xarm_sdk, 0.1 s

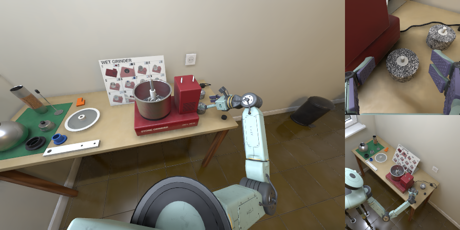R 801 -124 874, 53 64 -56, 77 -64 0, 96. Base. Head 8 47. Camera 234 11 1344, 68 9 -73, 14 -99 0
arm.set_servo_cartesian([800.6, -123.6, 873.9, -179.7, -56.1, 50.2])
arm.set_gripper_position(677)
base.move(0.0, 0.0, 0.0)
head.move(7.9, 47.0)

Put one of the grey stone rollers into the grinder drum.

arm.set_servo_cartesian([809.1, -112.3, 846.9, -179.6, -56.1, 50.1])
base.move(-0.1, 0.1, 0.0)
head.move(8.0, 47.0)
